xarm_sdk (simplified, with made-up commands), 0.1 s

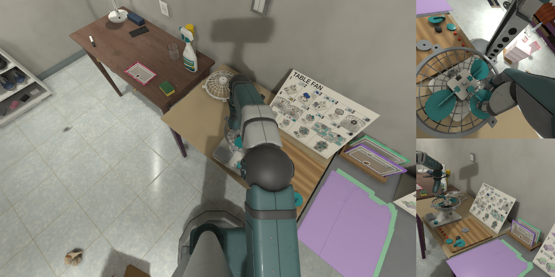R 82 638 192, 27 39 -88, -36 -81 -47, 6, tips 15 34 124, 21 58 124, 4 51 125. Base. Head 90 65. Camera -60 234 884, 0 42 -91, 100 0 0
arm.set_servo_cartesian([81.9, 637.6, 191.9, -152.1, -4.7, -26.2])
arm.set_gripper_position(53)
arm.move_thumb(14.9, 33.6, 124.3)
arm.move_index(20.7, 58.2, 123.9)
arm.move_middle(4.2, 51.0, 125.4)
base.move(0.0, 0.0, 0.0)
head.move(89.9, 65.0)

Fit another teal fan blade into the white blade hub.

arm.set_servo_cartesian([82.9, 637.3, 191.8, -150.8, -4.0, -26.3])
arm.set_gripper_position(0)
arm.move_thumb(15.9, 43.6, 121.3)
arm.move_index(20.6, 54.9, 122.9)
arm.move_middle(4.6, 45.5, 122.7)
